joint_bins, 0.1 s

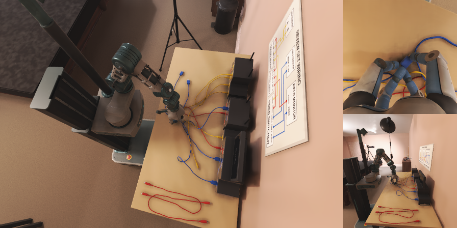R joints -83 103 25 123 1 28 -77, 400 44 23, 6 -4 -100, 55 83 0, 13, tips 0 -15 158, 47 0 158, 0 16 158, 7 0 143. Torso joints 573. Base. Camera 506 -336 1064, -13 36 -92, 99 11 -10

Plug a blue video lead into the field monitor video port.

128 128 128 128 128 128 128 5 128 130 128 128 128 128 128 126 128 128 128 128 128 128 128 128
